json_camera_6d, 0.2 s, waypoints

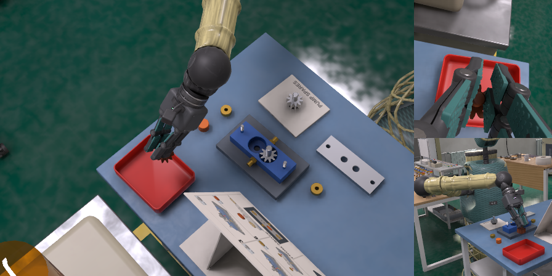R -105 22 1343, -48 70 53, -60 -70 38, 13. Camera 1360, -4 -44 -89
{"arm": {"position": [-0.105, 0.022, 1.343], "rotation": [-0.638, 0.134, -0.758, -0.603, -0.699, 0.384], "gripper": 0.013}}

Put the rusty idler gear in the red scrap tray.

{"arm": {"position": [-0.136, 0.061, 1.406], "rotation": [-0.622, 0.145, -0.770, -0.620, -0.691, 0.371], "gripper": 0.000}}
